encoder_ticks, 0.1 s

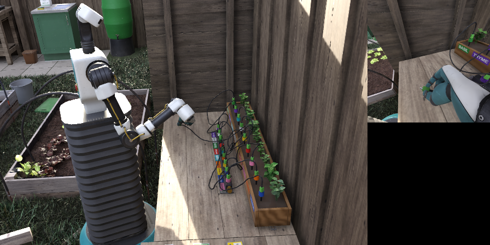R joints 9 10 110 58 -92 -2, 414 -102 79, -33 53 -79, 84 54 1, 0, tips 15 37 124, 16 59 125, 7 44 69, -10 40 61, -21 40 55. Torso joints 420. Base. Camera -167 -1870 1066, 29 84 -47, 93 -35 -6
2152,2165,3296,2706,1003,2020,0,15,37,124,16,59,125,7,44,69,-10,40,61,-21,40,55,420,0,0,2048

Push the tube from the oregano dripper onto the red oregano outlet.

2186,2206,3337,2682,971,2008,0,18,62,112,21,35,113,7,44,66,-10,40,59,-21,40,53,420,0,0,2048
